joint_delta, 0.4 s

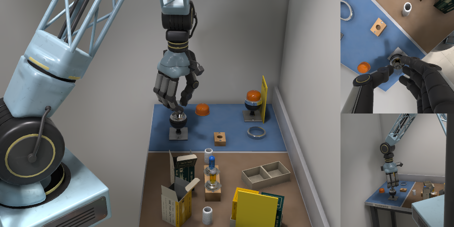R joints 7 33 34 115 -28 41 -135, 609 204 121, -1 0 -100, -100 1 1, 20, tips 0 -20 175, 30 16 177, 0 23 178, -30 16 177. Torso joints 535. Camera -147 -747 803, 52 68 -51, 79 -61 -2

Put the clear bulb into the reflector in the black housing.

R495509494502492490506485t500505498i500500500m500493498r500500500
